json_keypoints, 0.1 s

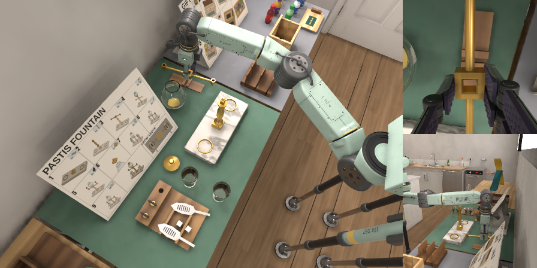R 872 -230 90, 0 0 -100, 1 -100 0, 31. Base. Camera 625 422 961, 11 -42 -90, -94 -34 4
{"arm": {"points": [871.2, -229.1, 210.1, 871.3, -203.9, 90.0, 871.9, -255.2, 90.2]}, "base": [0.0, 0.0, 0.000]}

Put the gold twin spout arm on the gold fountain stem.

{"arm": {"points": [851.6, -216.2, 248.3, 851.0, -206.3, 128.3, 854.2, -226.1, 128.4]}, "base": [-0.3, 0.1, 0.000]}
